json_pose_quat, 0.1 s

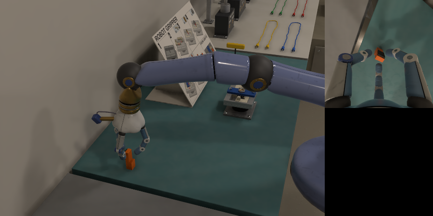R 692 227 67, 11 3 -99, -4 -100 -4, 38, tips 0 -27 147, 23 13 146, -24 14 146. Camera 235 1071 817, 32 -78 -54, -94 -35 -4
{"arm": {"position": [0.692, 0.227, 0.067], "rotation": [0.018, -0.998, 0.023, -0.056], "gripper": 0.038, "thumb": [0.000, -0.027, 0.147], "index": [0.023, 0.013, 0.146], "middle": [-0.024, 0.014, 0.146]}}

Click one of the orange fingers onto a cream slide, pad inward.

{"arm": {"position": [0.693, 0.228, 0.059], "rotation": [0.018, -0.998, 0.023, -0.057], "index": [0.023, 0.014, 0.147], "middle": [-0.023, 0.013, 0.147]}}
